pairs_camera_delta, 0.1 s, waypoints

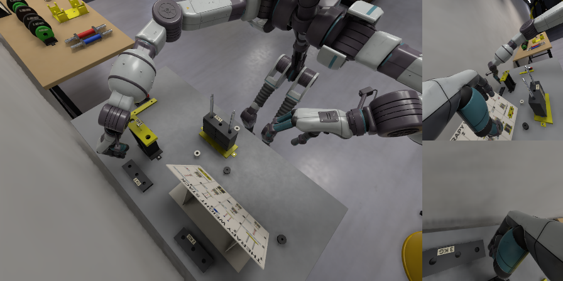R -396 66 860, 20 46 86, -97 18 13, 0, tips 30 54 100, 26 60 154, 8 55 93. L 222 -9 587, -33 43 84, 94 26 24, 66, tips 22 -15 153, 30 -101 154, 5 -102 155. Base. Camera 881, 3 -50 -87

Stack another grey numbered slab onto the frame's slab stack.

R: position x=+0 y=+0 z=+0 thumb thumb_x=+0 thumb_y=+0 thumb_z=+0 index index_x=+0 index_y=-1 index_z=+0 middle middle_x=+0 middle_y=+0 middle_z=+0 | L: position x=+0 y=+0 z=+0 grip=+1 thumb thumb_x=+0 thumb_y=+1 thumb_z=+0 index index_x=+0 index_y=+0 index_z=+0 middle middle_x=+0 middle_y=+1 middle_z=+0 | base forward=+1 left=+0 turn_left=+0.0
